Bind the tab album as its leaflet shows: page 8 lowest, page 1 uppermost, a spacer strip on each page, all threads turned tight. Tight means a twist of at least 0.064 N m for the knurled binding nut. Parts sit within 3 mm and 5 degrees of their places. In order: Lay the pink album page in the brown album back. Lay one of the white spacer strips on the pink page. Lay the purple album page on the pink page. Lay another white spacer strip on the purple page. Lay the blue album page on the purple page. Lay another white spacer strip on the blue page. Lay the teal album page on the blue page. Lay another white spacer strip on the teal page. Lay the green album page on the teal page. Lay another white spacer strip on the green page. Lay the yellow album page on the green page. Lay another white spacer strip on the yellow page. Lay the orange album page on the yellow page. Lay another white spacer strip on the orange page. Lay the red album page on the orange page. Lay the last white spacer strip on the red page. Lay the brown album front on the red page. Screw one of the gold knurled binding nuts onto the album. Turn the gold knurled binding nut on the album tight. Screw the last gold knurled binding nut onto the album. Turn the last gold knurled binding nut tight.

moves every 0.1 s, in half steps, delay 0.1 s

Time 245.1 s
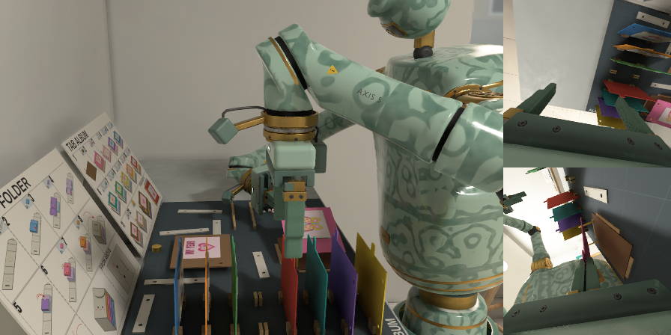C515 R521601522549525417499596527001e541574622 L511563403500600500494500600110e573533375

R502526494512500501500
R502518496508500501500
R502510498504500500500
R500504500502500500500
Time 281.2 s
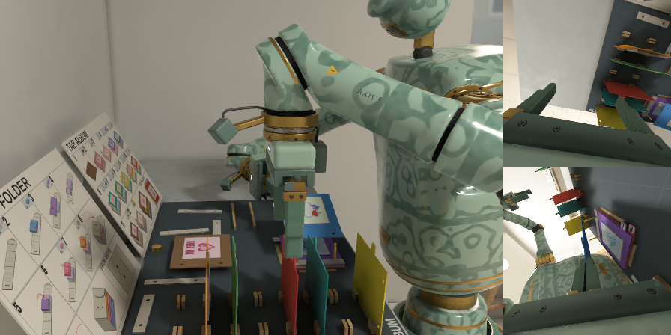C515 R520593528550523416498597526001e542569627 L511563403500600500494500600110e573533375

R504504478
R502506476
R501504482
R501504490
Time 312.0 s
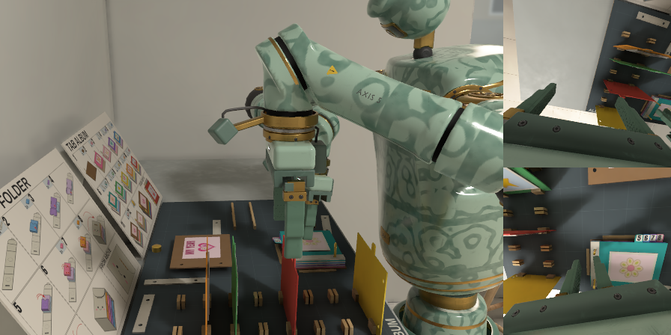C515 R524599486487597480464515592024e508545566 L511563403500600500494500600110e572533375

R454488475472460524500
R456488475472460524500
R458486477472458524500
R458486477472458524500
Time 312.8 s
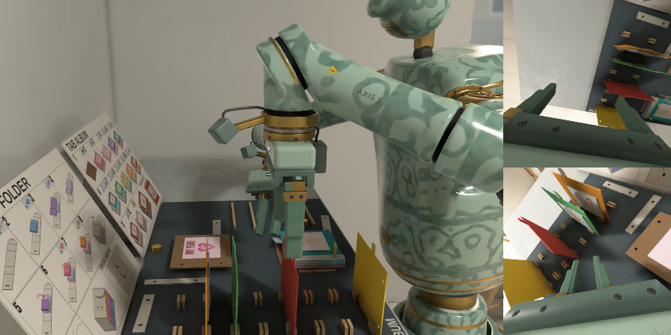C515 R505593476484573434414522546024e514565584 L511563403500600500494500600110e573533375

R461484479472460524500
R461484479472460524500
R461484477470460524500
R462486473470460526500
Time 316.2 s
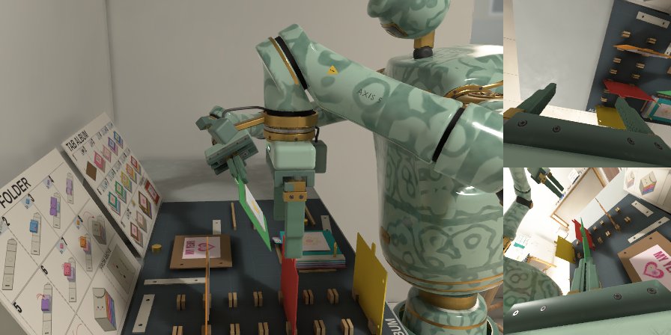C515 R498578509529541413418558501001e526562614 L511563403500600500494500600110e573533375

R549520542514506443500
R549524542514506443500
R547526541514506445500
R545530541514508445500
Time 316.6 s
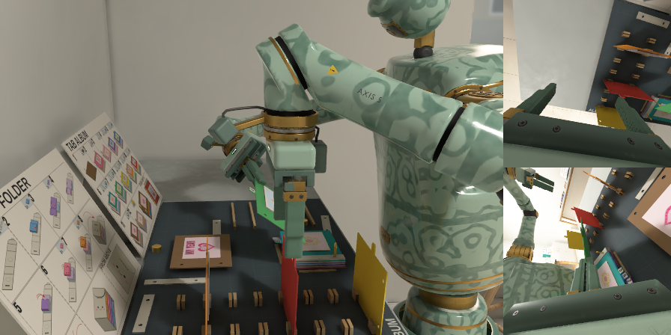C515 R509583519541535416453587513001e531561621 L511563403500600500494500600110e573533375

R547534539514508445500e534520524
R545538539514506445500e539534519
R544540537512504449500e539536515
R534532528509504461500e533528512
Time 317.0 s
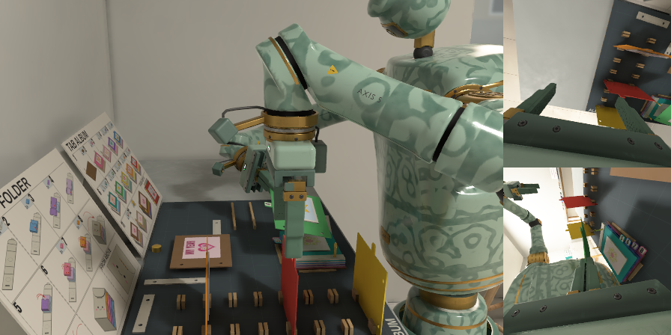C515 R517590526548526416486596523001e539567625 L511563403500600500494500600110e573533375

R523522518508504474500e522516508
R511510509505502488500
R504504504500500496500
R500500500
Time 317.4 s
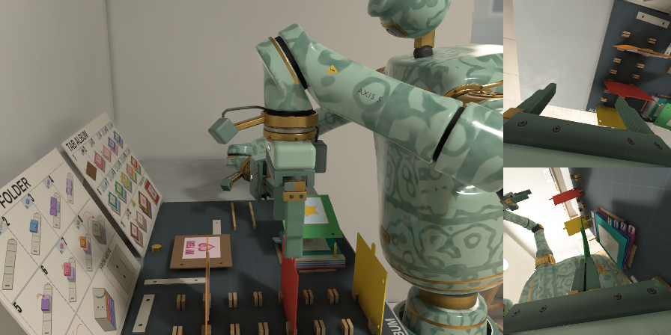C515 R520593528549523416498597526001e542569627 L511563403500600500494500600110e573533375

hold
hold
hold
R503500490
R506502478
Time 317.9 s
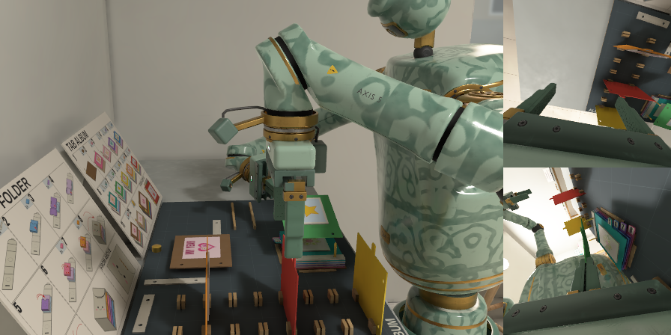C515 R520593528550523416498597526001e542569626 L511563403500600500494500600110e573533375

R506504476
R503504482
R501506492
R500508498
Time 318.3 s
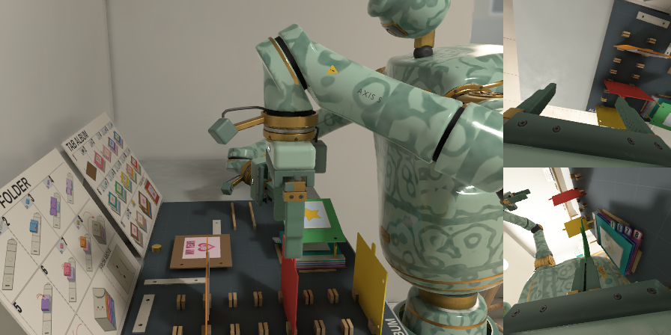C515 R521595524550523416498597526001e540571624 L511563403500600500494500600110e573533375

R502510500
R502514498
R502516498
R500518498
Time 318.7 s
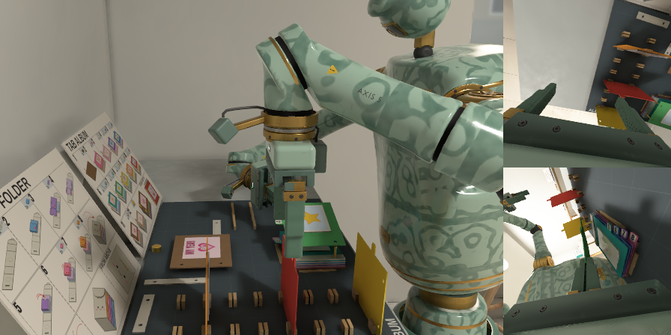C515 R521598523550523416498597525001e541572623 L511563403500600500494500600110e573533375

R500510500
hold
hold
R500508500
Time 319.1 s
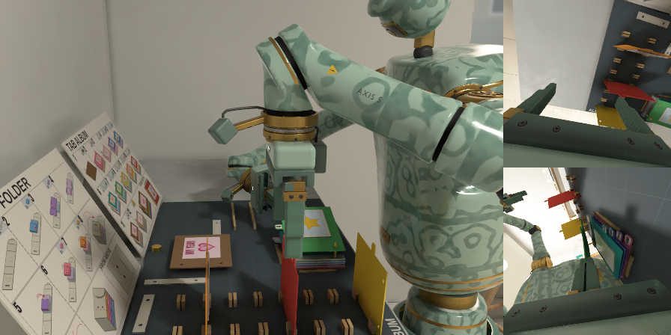C515 R521599523550523416498597525001e541573623 L511563403500600500494500600110e573533375

R500518500
R500518500
R502512500
R502506500
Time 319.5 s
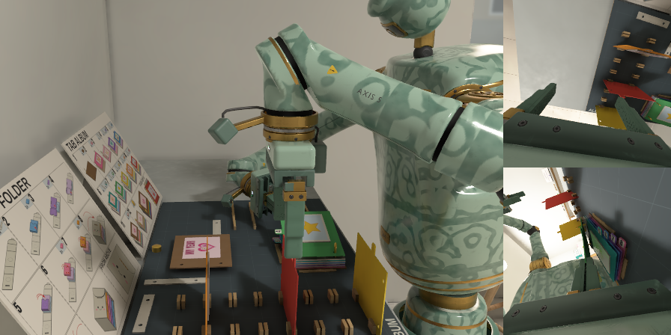C515 R521603523550523416498597525001e541574622 L511563403500600500494500600110e573533375

hold
hold
R500506500510506503521 L484504525500500500460
R500512502520512505500 L464508554500500500460
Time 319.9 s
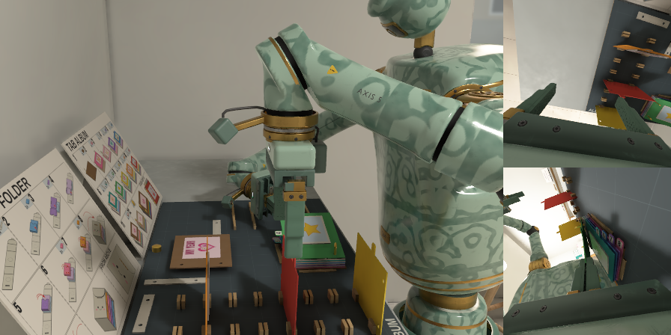C515 R521603523548526416498596528015e541574623 L510564405500600500494500600096e571533375

R500518504526516508500 L446512578500500500460
R501522508527518510500 L439514592500500500461
R501518518520512507500 L435516600
R498506532508504503500 L433516600
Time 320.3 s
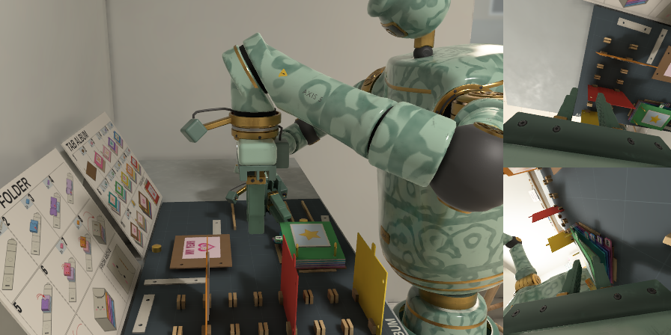C515 R521607525537542417497590544022e543570627 L497567423501600500494500600030e553533383

R497480546502502500500 L433516600
R496452556 L433516600502498502500e417514568
R489434569502500500500 L435516600e420516577
R484430579504500500500 L433518600e424514585
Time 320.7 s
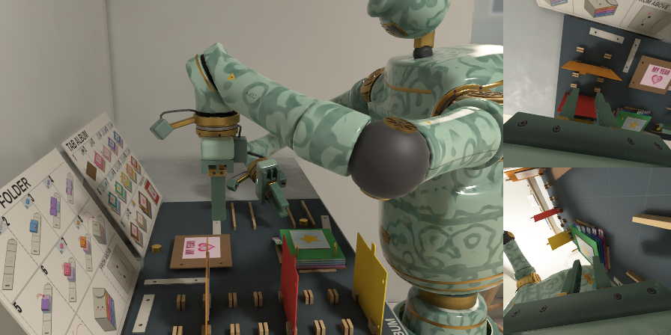C515 R520599537536544418497589546022e548562634 L483571444501600500493500600030e535535398

R483442569504500502500 L433516600e431512591
R489462547 L435518600
R494480524 L435526598
L440542590
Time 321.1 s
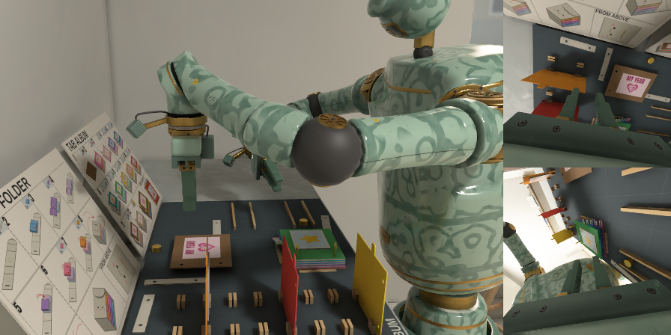C515 R517591548535546419496588548022e552555639 L469575465501600500493501600030e521537418

L455572565
L473596536
L489610513
L498612502
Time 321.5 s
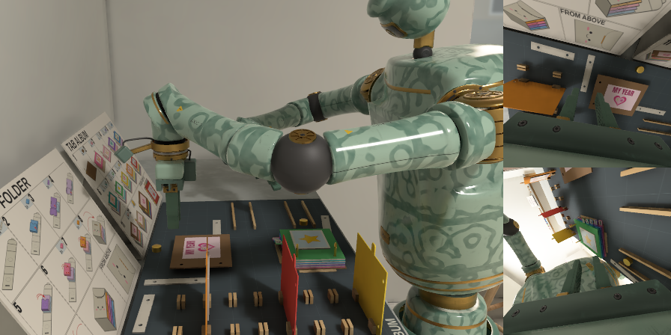C515 R517591548536546419496588548022e552555639 L462596475500600499493501600030e518548430

L500602498
L500586498
L500560500
L502536500500498500500e508528507
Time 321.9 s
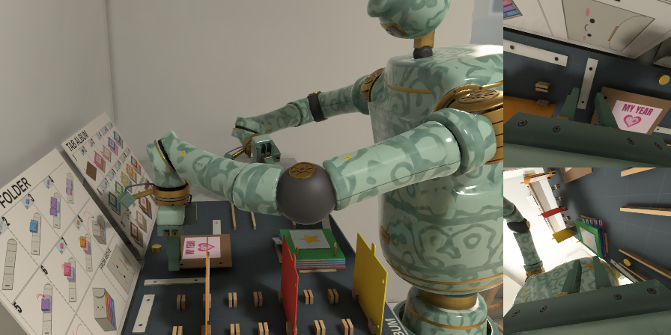C515 R517591548536546419496588548022e552555639 L462612475500600499494501600030e521558431

L502516500
hold
hold
hold
L500502498
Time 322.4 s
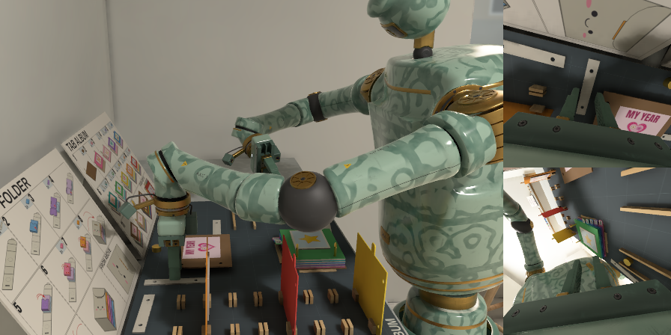C515 R517591548536546419496588548022e552555639 L462614475500600500493500600030e521560432

L500506498
L500508498
L500510498
L500510498
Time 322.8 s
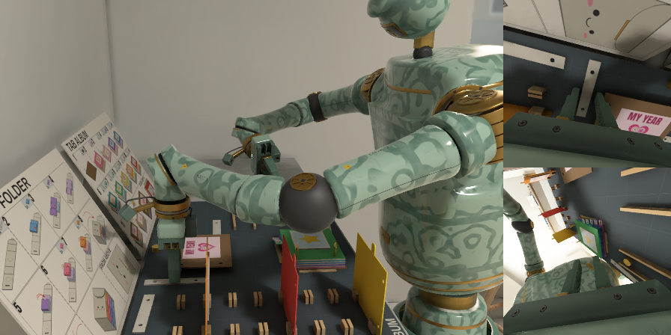C515 R517591548536546419496588548022e552555639 L462616474500600499493501600030e521561432

L502508500
L502504500
L500504500
L500504500
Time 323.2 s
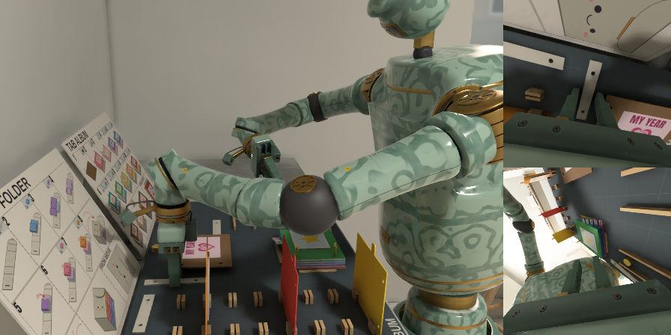C515 R517591548536546419496588548022e552555639 L462618474500600500493501600030e522562432

hold
L502502500
L502502498
L500502498
L500504500
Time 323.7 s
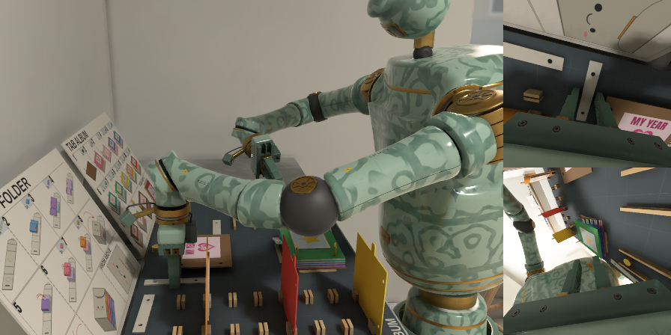C515 R517591548536546419496588548022e552555639 L462618474500600499493501600030e522562433

L500498500
hold
hold
hold
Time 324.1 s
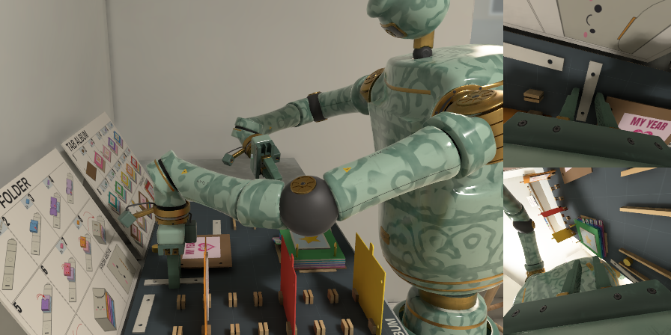C515 R517591548536546419496588548022e552555639 L462618474500600499493501600030e522562433

hold
hold
L502500498500500500470
hold
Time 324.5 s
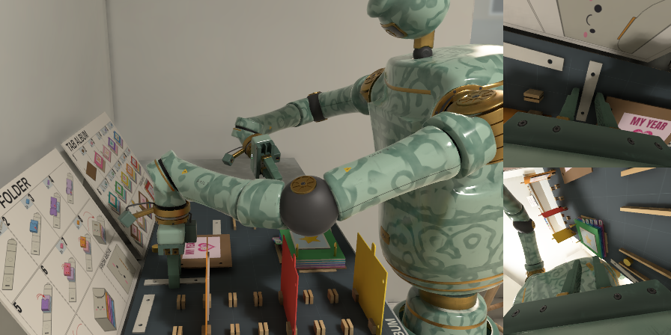C515 R517591548536546419496588548022e552555639 L462618474500600499493501600019e522562433

hold
hold
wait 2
L506466500
L516434501
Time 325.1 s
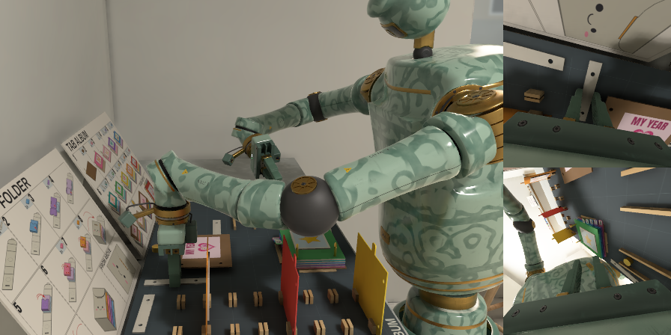C515 R517591548536546419496588548022e552555639 L463618474500600499493501600019e522562432

L552424504
L592438508
L622460509
L632482509
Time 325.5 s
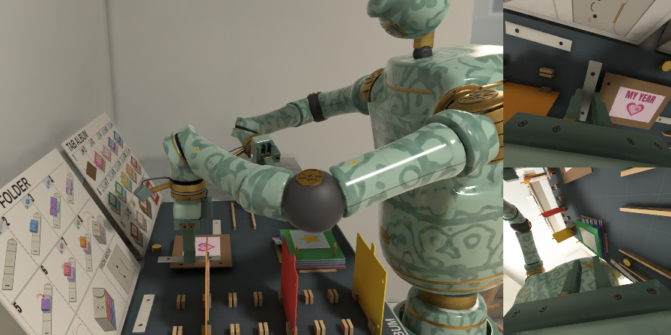C515 R517591548536546419496588548022e552555639 L475604475499600500493500600019e524556419

L638492512
L636492512e523492456
L640492512500502498500e518492465
L638492510e514490475
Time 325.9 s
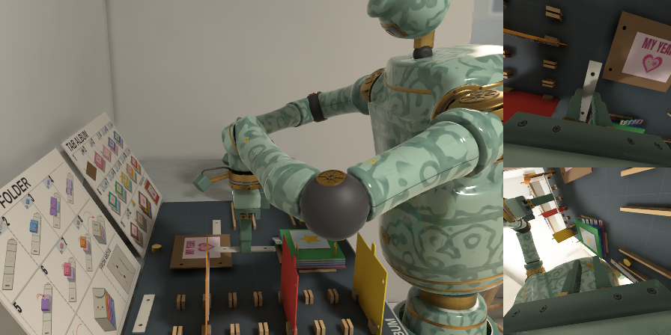C515 R517591548536546419496588548022e552555639 L507601478498600500493500600019e529554409

L634492511e505488486
L628494511e498488498
L594506507
L554514504
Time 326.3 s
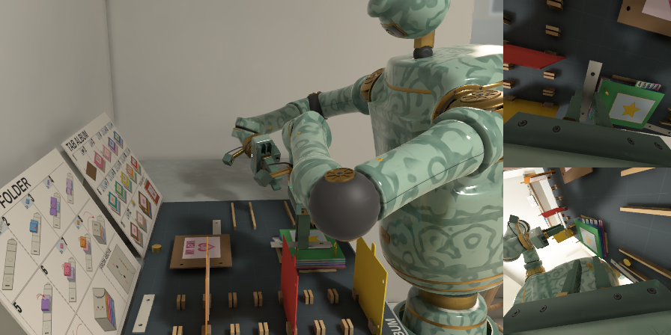C515 R517591548536546419496588548022e552555639 L530600480498600500494500600019e530553408

L524512502
hold
hold
hold
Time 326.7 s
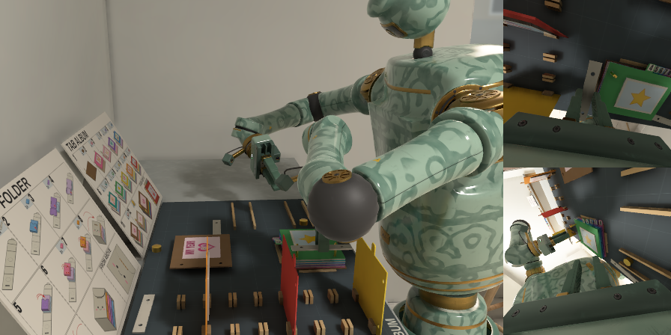C515 R517591548536546419496588548022e552555639 L534602480500600500493500600019e530554408

hold
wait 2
L498500526
L494502552500498500500
L494504554
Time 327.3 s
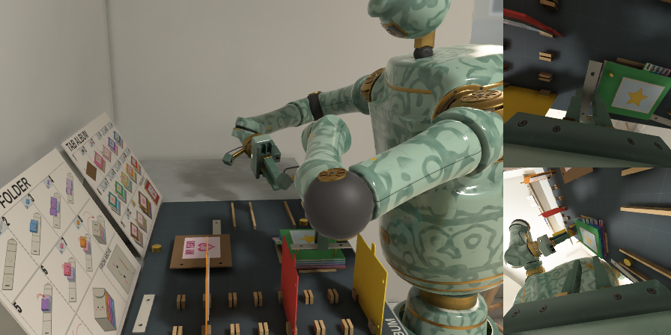C515 R517591548536546419496588548022e552555639 L533603487500600500493500600019e526553414

L497504540502498500500e483512539
L499504520
L500506506
L500508502
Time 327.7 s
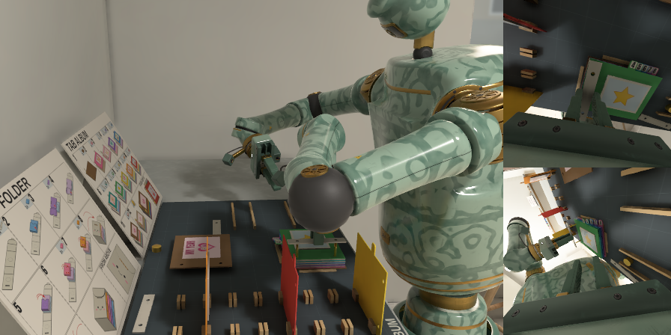C515 R517591548536546419496588548022e552555639 L533604491500600501492499600019e524555419

L502510500
L502514500
L500516500
L500510500
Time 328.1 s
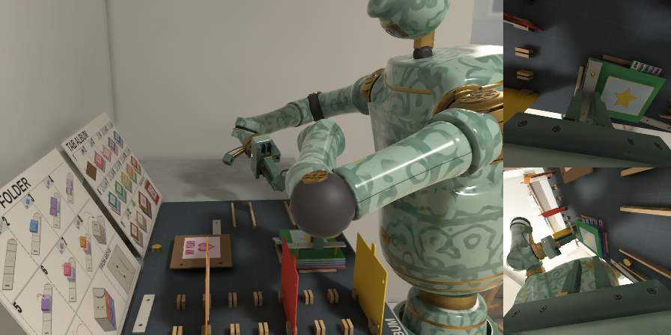C515 R517591548536546419496588548022e552555639 L533607491500600501492499600019e525558419

hold
hold
L500510500
L500520500
L502522498
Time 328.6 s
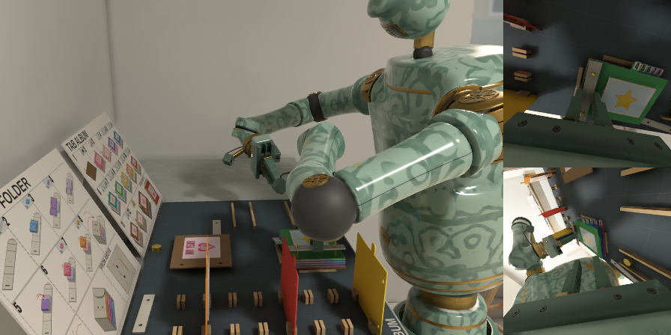C515 R517591548536546419496588548022e552555639 L533609491500600501492499600019e526560419

L502516498
hold
hold
hold
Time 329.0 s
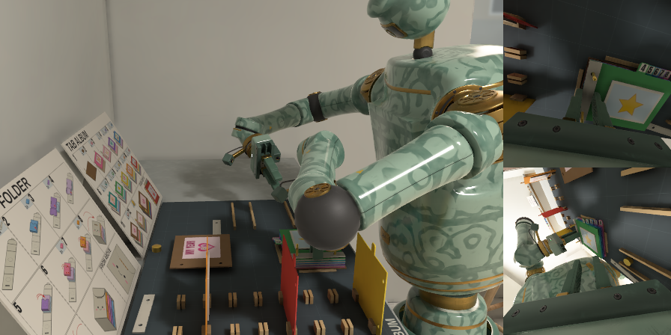C515 R517591548536546419496588548022e552555639 L533612491499600501492499600019e526561418

R500498500500500500503 L500498500500500500511
R502498496500500502500
R512500477497496514500 L502496500
R523500452492490528500 L502488500
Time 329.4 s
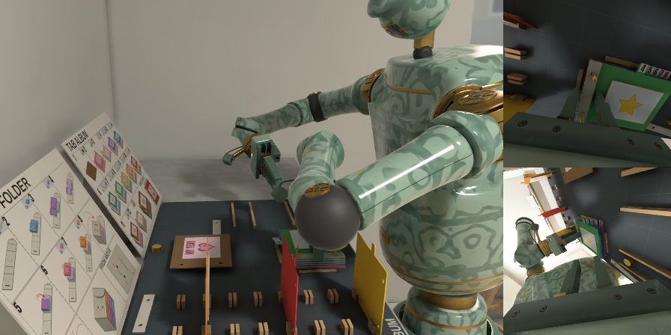C515 R517591547535546418495588547025e552555639 L533612491500600501492499600030e526561418

R533498428489486539500 L502458498
R536498416489484549500 L501426492e484440497
R541496409486482553500 L500400476e489418479
R543496407486482553500 L497390458e503406460
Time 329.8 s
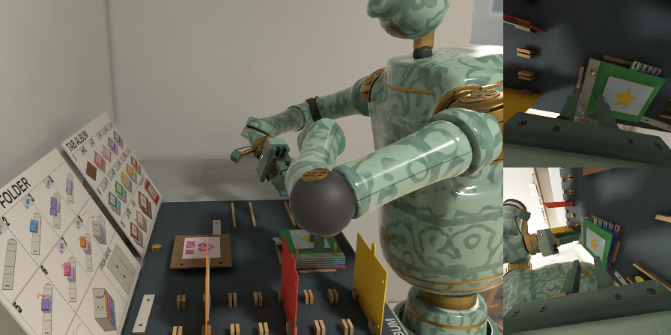C515 R525590529529550418459583536025e548561635 L533597489499600501492499600030e524550417

R541498407486482553500 L496390442e520404443
R541498407486482553500 L495398427498502500500e539414429
R543496407486482553500 L493422405e564444410
R543496407486482553500 L490448387e587474398
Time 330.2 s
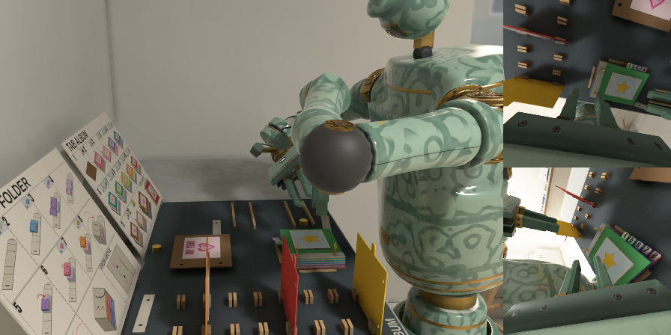C515 R532590512521551417429567523025e540570625 L532578477499600501493499600030e532533401

R541496405486482553500 L489470375e606496395
R541496405486482553500 L489482371e617504408
R541496407486482553500 L489486369e624506420
R543496407486482553500 L489484369e623506436
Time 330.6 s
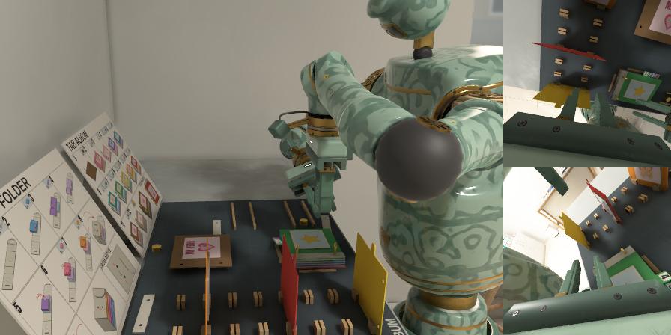C515 R540589492513549414407537506025e534582606 L529572451500600501493498600030e556533381

R539500406487484549500 L489486373
R534504410489486543500 L490488379
R524514421494492530500 L493490403496500500500
R515520433497496516500 L494492435
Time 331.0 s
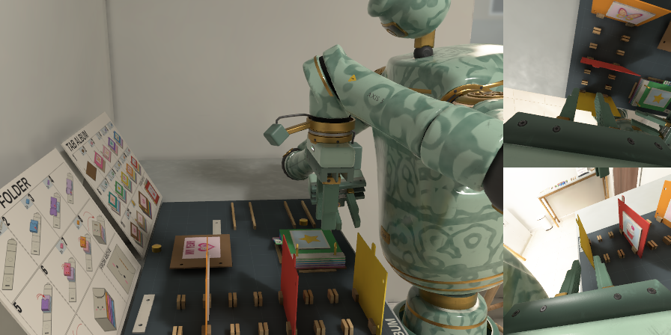C515 R548590470507544411400502493025e533591586 L527569424500600501493499600030e576533374

R507520452 L496496468
R502516472 L499500488
R501510488
hold
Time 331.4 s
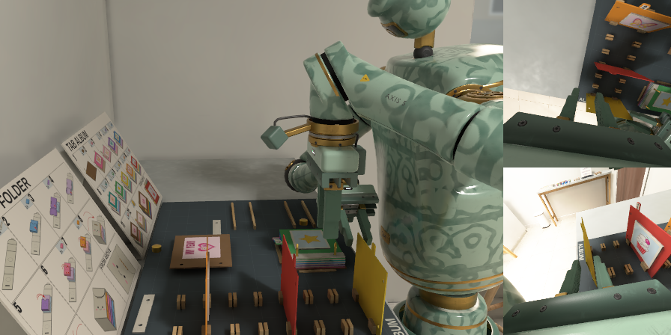C515 R549592463507544410400500492025e534594579 L526568419500600500493500600030e579533373

hold
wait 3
R498500502
hold
hold
